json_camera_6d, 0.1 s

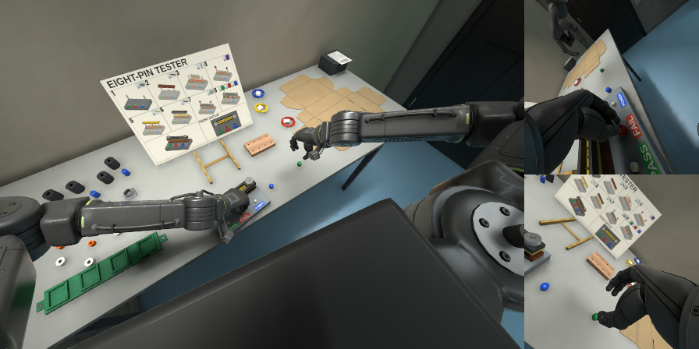R 125 -73 623, 0 51 86, -57 -70 42, 33, tips 12 16 104, 20 62 105, 6 62 105, -8 34 55, -18 33 50. L -69 113 607, -3 48 87, -67 64 -38, 0, tips 12 -36 104, 19 -47 105, 5 -47 105, -8 -33 56, -18 -33 50. Base. Camera 1435, 0 -51 -86
{"right": {"position": [0.125, -0.073, 0.623], "rotation": [-0.819, 0.491, -0.298, -0.574, -0.703, 0.420], "gripper": 0.033, "thumb": [0.012, 0.016, 0.104], "index": [0.020, 0.062, 0.105], "middle": [0.006, 0.062, 0.105], "ring": [-0.008, 0.034, 0.055], "little": [-0.018, 0.033, 0.050]}, "left": {"position": [-0.069, 0.113, 0.607], "rotation": [0.744, 0.594, -0.306, -0.667, 0.643, -0.377], "gripper": 0.000, "thumb": [0.012, -0.036, 0.104], "index": [0.019, -0.047, 0.105], "middle": [0.005, -0.047, 0.105], "ring": [-0.008, -0.033, 0.056], "little": [-0.018, -0.033, 0.050]}, "base": [0.000, 0.000, 0.000]}

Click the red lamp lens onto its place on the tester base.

{"right": {"position": [0.124, -0.074, 0.625], "rotation": [-0.819, 0.490, -0.299, -0.574, -0.702, 0.422], "gripper": 0.033, "thumb": [0.013, 0.017, 0.104], "index": [0.020, 0.062, 0.105], "middle": [0.006, 0.062, 0.105], "ring": [-0.008, 0.033, 0.055], "little": [-0.018, 0.033, 0.050]}, "left": {"position": [-0.072, 0.118, 0.617], "rotation": [0.747, 0.590, -0.306, -0.664, 0.642, -0.384], "gripper": 0.030, "thumb": [0.016, -0.008, 0.106], "index": [0.019, -0.055, 0.105], "middle": [0.005, -0.055, 0.105], "ring": [-0.009, -0.033, 0.056], "little": [-0.018, -0.033, 0.051]}, "base": [0.000, 0.000, 0.000]}
